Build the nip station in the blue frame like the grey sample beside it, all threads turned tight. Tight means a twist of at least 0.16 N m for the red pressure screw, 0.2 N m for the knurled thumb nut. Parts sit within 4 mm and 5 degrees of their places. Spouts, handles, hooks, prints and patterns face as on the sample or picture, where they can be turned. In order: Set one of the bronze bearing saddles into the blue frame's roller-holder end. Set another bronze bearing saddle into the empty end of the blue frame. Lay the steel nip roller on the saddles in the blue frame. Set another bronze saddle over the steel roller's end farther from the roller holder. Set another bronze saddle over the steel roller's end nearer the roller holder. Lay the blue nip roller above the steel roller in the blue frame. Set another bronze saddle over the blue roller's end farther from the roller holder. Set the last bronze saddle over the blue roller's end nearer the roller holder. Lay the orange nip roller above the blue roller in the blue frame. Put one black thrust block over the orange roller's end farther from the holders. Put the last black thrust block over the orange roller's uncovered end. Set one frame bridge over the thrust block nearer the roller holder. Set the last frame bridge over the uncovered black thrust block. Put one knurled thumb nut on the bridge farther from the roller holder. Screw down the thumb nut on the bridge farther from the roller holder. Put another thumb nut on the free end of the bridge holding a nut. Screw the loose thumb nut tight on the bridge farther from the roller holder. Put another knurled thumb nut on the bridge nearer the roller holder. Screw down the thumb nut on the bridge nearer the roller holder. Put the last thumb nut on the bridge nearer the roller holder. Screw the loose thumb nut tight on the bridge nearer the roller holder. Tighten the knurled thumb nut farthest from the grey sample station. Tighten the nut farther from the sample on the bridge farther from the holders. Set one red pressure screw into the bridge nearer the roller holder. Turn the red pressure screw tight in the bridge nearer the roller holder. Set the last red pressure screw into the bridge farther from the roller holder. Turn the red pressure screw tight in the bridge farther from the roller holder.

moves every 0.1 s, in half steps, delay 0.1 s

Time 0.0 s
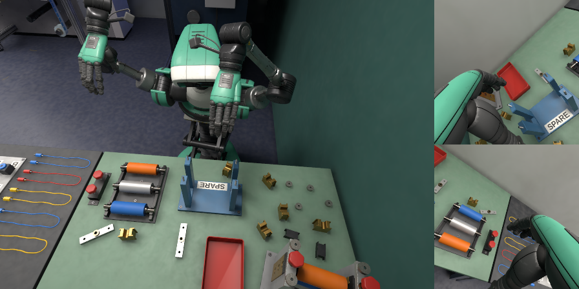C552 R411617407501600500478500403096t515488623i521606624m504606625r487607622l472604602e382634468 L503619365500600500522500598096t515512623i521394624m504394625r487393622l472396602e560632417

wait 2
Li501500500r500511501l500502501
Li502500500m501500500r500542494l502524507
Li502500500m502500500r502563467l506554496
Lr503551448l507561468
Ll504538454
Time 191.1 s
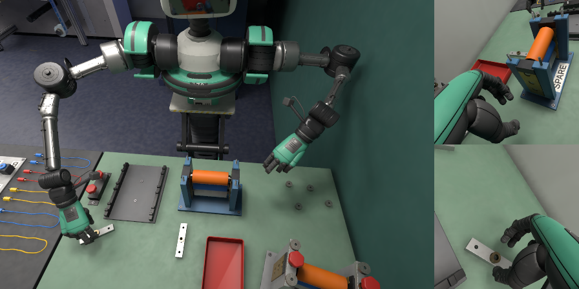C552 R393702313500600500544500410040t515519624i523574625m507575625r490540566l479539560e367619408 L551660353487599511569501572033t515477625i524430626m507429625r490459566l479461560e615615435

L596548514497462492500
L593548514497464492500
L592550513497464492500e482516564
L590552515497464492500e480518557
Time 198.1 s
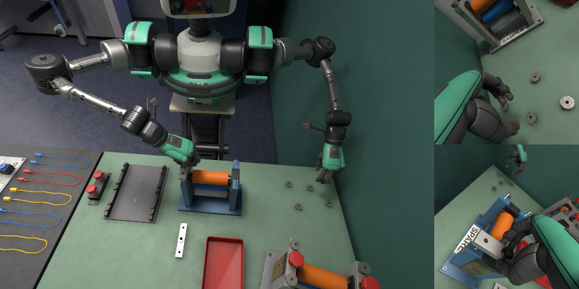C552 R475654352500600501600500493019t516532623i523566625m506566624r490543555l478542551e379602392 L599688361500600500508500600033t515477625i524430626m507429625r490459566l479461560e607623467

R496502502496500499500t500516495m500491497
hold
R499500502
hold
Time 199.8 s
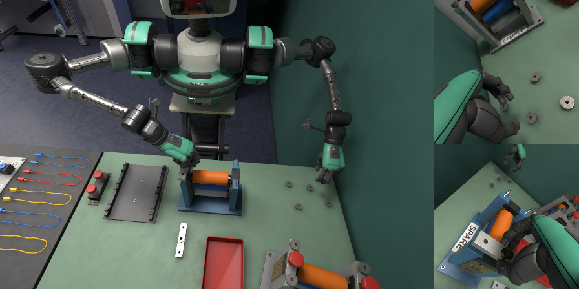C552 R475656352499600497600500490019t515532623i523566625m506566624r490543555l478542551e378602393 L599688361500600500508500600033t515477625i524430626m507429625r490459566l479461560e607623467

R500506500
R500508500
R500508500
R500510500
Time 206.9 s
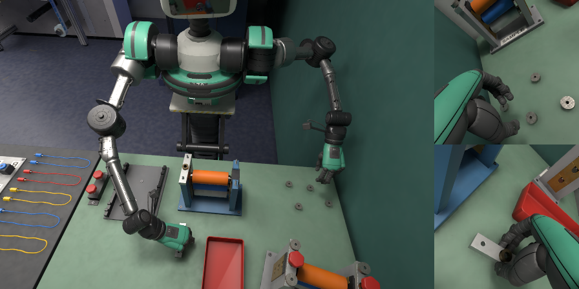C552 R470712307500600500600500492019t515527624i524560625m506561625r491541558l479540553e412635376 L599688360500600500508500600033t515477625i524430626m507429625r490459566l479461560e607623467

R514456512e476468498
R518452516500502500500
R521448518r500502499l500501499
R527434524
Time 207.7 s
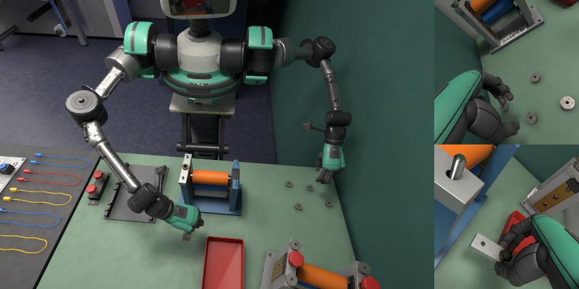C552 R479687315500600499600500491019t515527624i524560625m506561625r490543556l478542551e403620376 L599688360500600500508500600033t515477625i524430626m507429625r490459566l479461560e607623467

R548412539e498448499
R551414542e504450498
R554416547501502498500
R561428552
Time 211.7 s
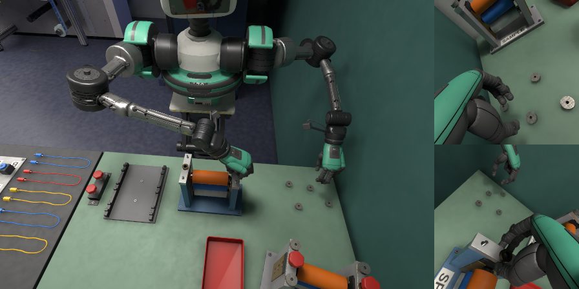C552 R518663347501600501599499488019t515527624i524560625m506561625r490543556l478542551e416600372 L599688361500600500509500600033t515477625i524430626m507429625r490459566l479461560e607623466

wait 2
Li500498500
Lt500507501i499490501m499507497
Lt500519502i496478502m498522479
Lt500527500i495472499m499525463
Lt500527497i494476496m501517460
Li495486496m501505471
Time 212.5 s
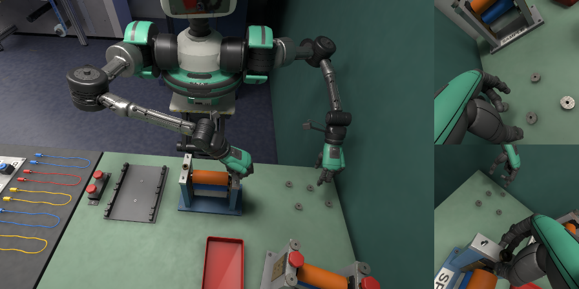C552 R518663347501600501599499488019t515527624i524560625m506561625r490543556l478542551e416600372 L599688360500600500508500600050t515494626i520408628m505451604r490459566l479461560e607623466

Lm501501487
Lt500504499m501501494
hold
Rt502519494i499491497m500492497 Lt500496501i499505501m500500498
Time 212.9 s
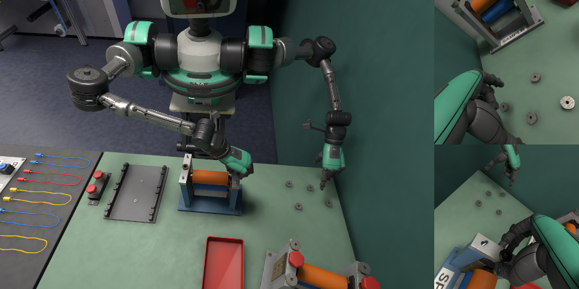C552 R518663347501600501599499488019t515527624i524560625m506561625r490543556l478542551e416600372 L599688360500600500508500600071t515511623i515394623m506456576r490459566l479461560e607623466

Rt501509498i499496499m500496499 L500508500t500487502i499513502
Rt500499500i500501500m499500500 L501520498t500484501i500517501
R500492500t500499500m500501500 L504542498t500487500i500514500
R500482500t500499500i500502500m500502500 L507560498t500490500i500512500e507502482
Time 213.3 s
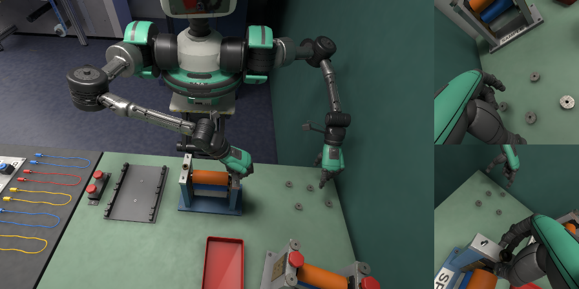C552 R518663347501600501599499488020t515526624i524561625m506562625r490543556l478542551e416600372 L599690360500600500508500600054t515501625i515407625m506456574r490459566l479461560e607623466

R492462501t500499500i500502500m500502500 L506556500t500488500i500513500e506504484
R479444500t500497500i500504500m500504500 L503540500t500495500i500503500e505504485
R452442501502498501500t500496500i500508500m500507500r500498504l500499504 L500520500t501491500i501507500m500500499r500500499l500500499e502504491
R424454503t500498500m500507500r500499504l500499503 L500506500t500499500i500503500m499500500r500501500l501500500
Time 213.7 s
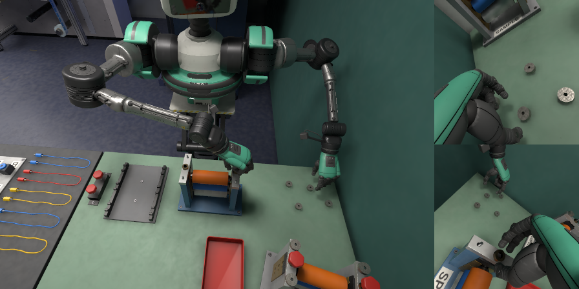C552 R516655347501600501599499488025t515524624i524564625m506564625r490543556l478542551e413596373 L601702360499600500509500600034t515488624i515421625m506456574r490459566l479461560e609623462

R402468503r500498507l501498506 Lt500497500m500501500
R395482502r500500504l500500503e411500542 Lt500501500m500500501r500500501
R395492502r500500503l500500503 Lt501492499i501508499m500500499r500499499l500500499
R397496503r500500502l500500502 Lt500497500i500501500m500499500r500499500l499500500
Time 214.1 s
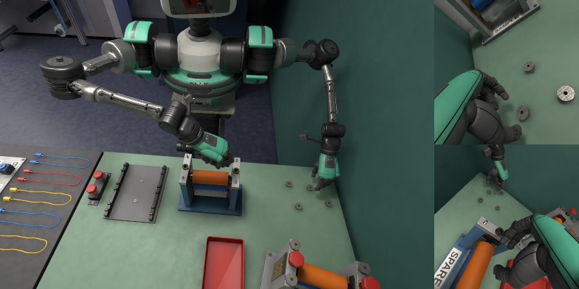C552 R497648348501600501599499489034t515522624i524571625m506571625r490541562l478540556e396595380 L601702360500600500508500600030t515485624i515424625m506457574r490460566l479461560e609624462

R397504503r500500502 Lt500494499i500505499m500500499l500500499
R395514502502498501500e429520558 Lt499501500i499496500m500500501r500500501l500500501
R400530503r500500502l501500501e442520555
R405544503r500499501 Li500497501
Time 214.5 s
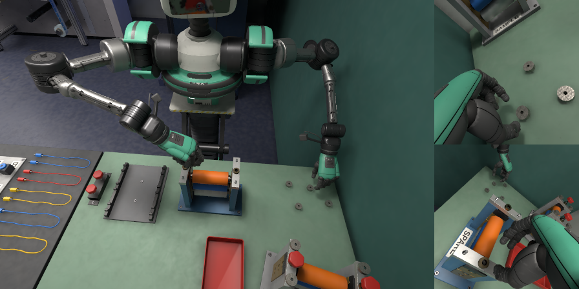C552 R475649348501600500599499489034t515522624i524571625m506571625r490541565l478540558e380599392 L601702360499600500508500600023t515480624i515428624m506456574r490459566l479461559e609624462

R416560502r500499501 Li500499501
R426568500l500499501
R441574502 L500500500l500500499
R455570503
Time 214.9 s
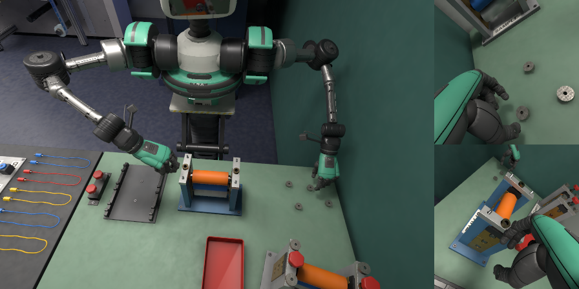C552 R456661349500600501599500490034t515522624i524571625m506571625r490540566l479539559e370607403 L601702360500600500508500600026t515482624i515424626m506456574r490459566l479461560e609624462

R470554504499498502500e491510513
R483536501e498504506 Le501496498
R493518499
hold
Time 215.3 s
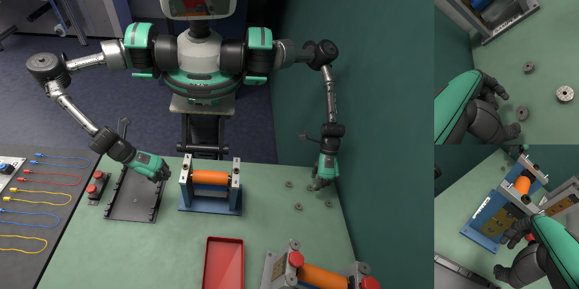C552 R449672350500600500600500491034t515522624i524571625m506571625r490540566l479539560e367610406 L600703360500600500508500600027t515482624i515424626m506456574r490459566l479461559e609624462

hold
hold
hold
hold
L497510500
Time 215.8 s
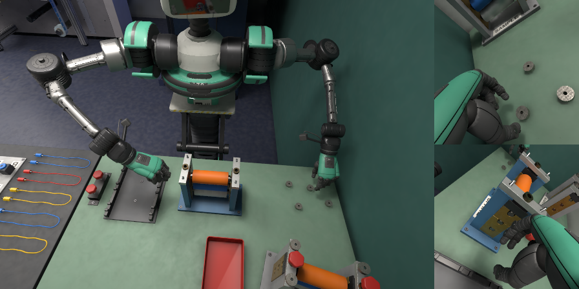C552 R449674349500600500600500491034t515522624i524571625m506571625r490540566l479539560e367610406 L601702360500600500508500600027t515482624i515424626m506456574r490459566l479461559e609624462

L494520500501502498500e507490485
L494534500e511486475
L496542502t500498501i500504500e512484471
L497536500t500497500i500504499e511484472
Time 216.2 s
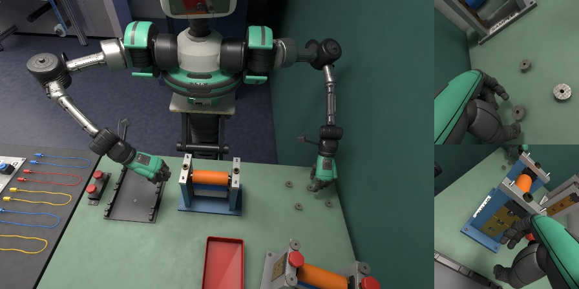C552 R449674349500600500600500491034t515522624i524571625m506571625r490540566l479539560e367610406 L600707360500600501509499600027t515482624i515424626m506456574r490459566l479461559e610622459

L499526502t501492499i501508499m500500498r500500498l500500499e507490480
L500514500t500498500i500502500m500500499r500501500l501500500
Lt500496499i500504499r500500499
Lt499502500i499498500m500500501r500500501l500500501
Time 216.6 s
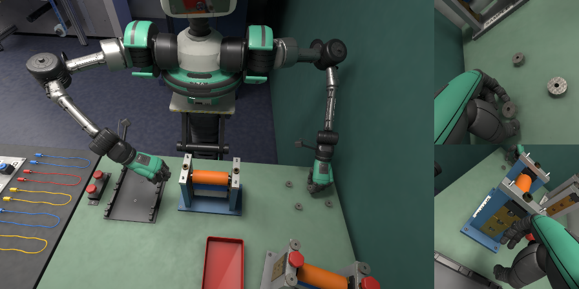C552 R449674349500600500600500490034t515522624i524571625m506571625r490540566l479539560e367610406 L599713360500600501509499600018t515476624i516430625m506457573r490460565l479461559e612620454

Lt500499500i500501500
Lt500494501i500506501
Lt500498500i500504500
Lt500495499i500505499m500500499r500500499l500500499
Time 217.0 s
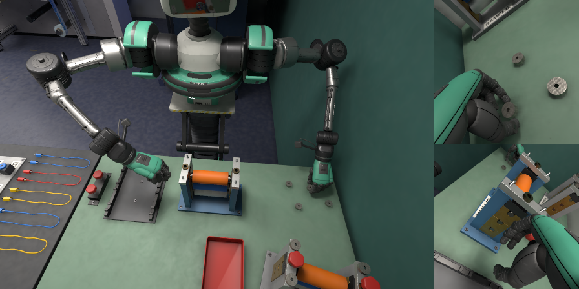C552 R449674349500600500600500490034t515522624i524571625m506571625r490540566l479539560e367610406 L599713360500600500509500600014t515474624i515432626m506457574r490460566l478461560e612620454

Lt501490498i501510498m500500497r500500497l501500497
Lt501488497i501511497
Lm500500497r500500497l501499497
Li501510497m500500497r500500497l501500497
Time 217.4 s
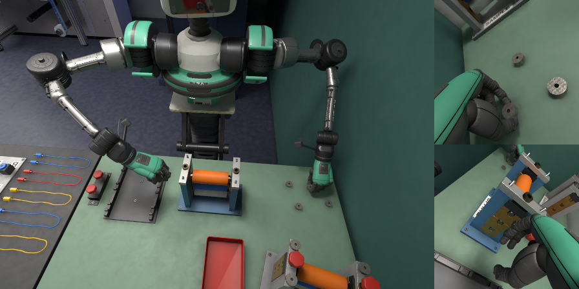C552 R449674349500600500600500490034t515522624i524571625m506571625r490540566l479539560e367610406 L599713360500600500509500600010t515471624i515436625m506457571r490460563l479461557e612620454

Lm500500497l500500498
Lm500500497r500500497l500500498
hold
L500496500m500500497r500500497l500499498
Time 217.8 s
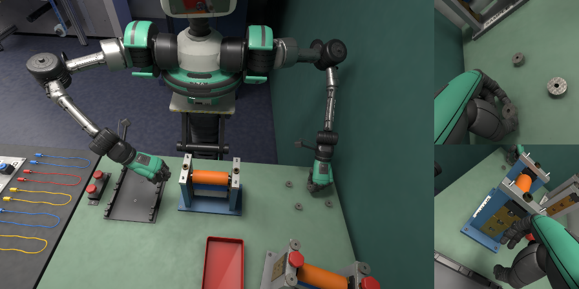C552 R449674349500600500600500490034t515522624i524571625m506571625r490540566l479539560e367610406 L599713360500600500509500600010t515471624i515436625m506457568r491460561l479461555e612620454

L498486499e502490501
L494476500500502500500t500490498m500500497r499499498l500499498e503478500
L484466500500508500500e500482506
L477458499500514500500
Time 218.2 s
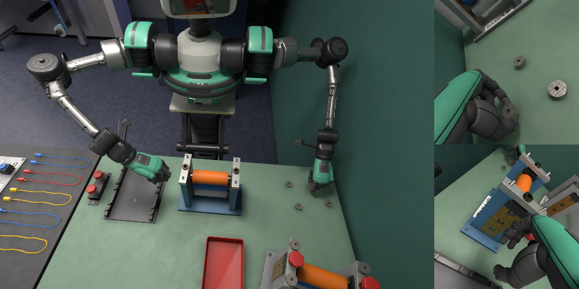C552 R449674349500600500600500491034t515522624i524571625m506571625r490540566l479539560e367611406 L599709360500600501511499599010t515471624i515436625m506456564r490459558l479459552e612618454

L472456499500518500500m500499499r500499499l500499499
L469452499500520500500
L459438499500526500500
L449426498500532500500r500498499
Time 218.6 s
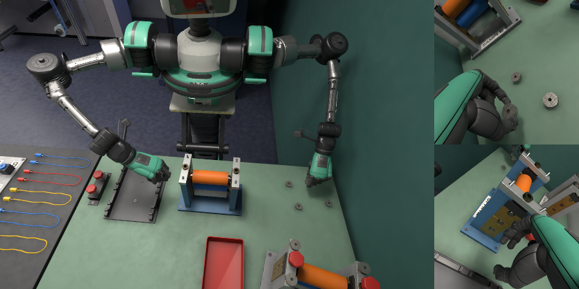C552 R449674349500600500600500490034t515522624i524571625m506571625r490540566l479539560e367610406 L592699360501600500524500597010t515471624i515436625m507456563r490458557l478458551e612615457

L440416499500536500500e495502512
L438412499500538500500
L436414498502538501500
L436416498502538501500
